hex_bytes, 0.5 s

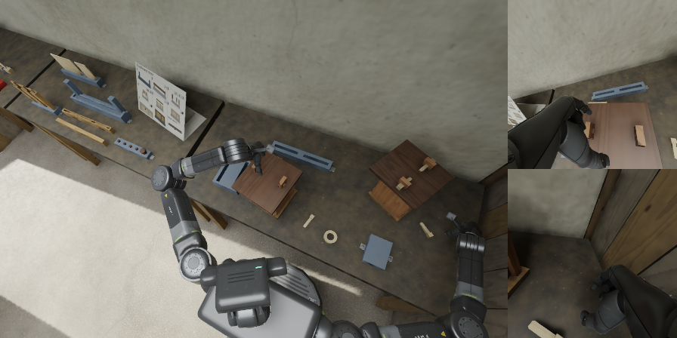R 663 1191 278, -10 97 22, 91 0 42, 26, tips 15 19 124, 15 75 125, 6 44 74, -10 40 66, -21 39 60. L -89 912 489, 16 97 -20, -12 -18 -98, 55, tips 15 1 124, 15 -94 126, 6 -44 74, -10 -40 66, -21 -39 60. Base. Camera 1251, -12 89 45, 99 13 0

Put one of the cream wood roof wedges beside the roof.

84353B82E795B388F5BB880080080080080080080080080080080080080080080080080A8028008008006E4800800800800800800800800800800800800800800800800800800
